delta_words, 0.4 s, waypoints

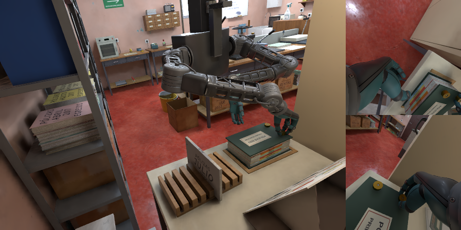R 412 485 686, -1 100 0, 95 1 31, 14, tips 13 33 123, 25 61 124, 6 62 125, -10 41 57. L 304 508 880, -4 24 -97, -1 -97 -24, 41, tips 15 -19 124, 21 -74 125, 4 -75 125, -13 -75 121. Base. Camera 569, -6 45 89, 99 12 0

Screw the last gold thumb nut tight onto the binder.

R left 2 down 2 away 1 cw 27 close 13t506528488i497486495m500484493r499501499 L right 0 close 1t500501500i500500500m500499500r500500500 B500500500
